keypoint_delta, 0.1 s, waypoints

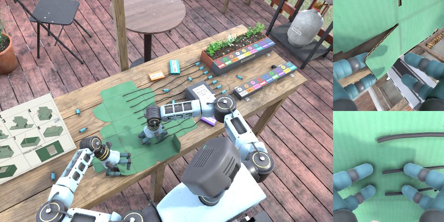R 8 1172 631, 0 100 0, 88 0 47, 40, tips 19 -28 112, 19 28 112, -19 28 112, -19 -28 112. L -112 1146 458, 60 79 -14, 79 -56 25, 39, tips 19 28 112, 19 -27 111, -19 -27 112, -19 28 112. Base. Camera 1171, 6 82 57, 100 -7 0

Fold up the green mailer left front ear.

R501509501496499497504499501t500497502i500501501m500502502r500494502 L506500501495500485501496494t500500501i500501499m500500501r500500501 B500500500
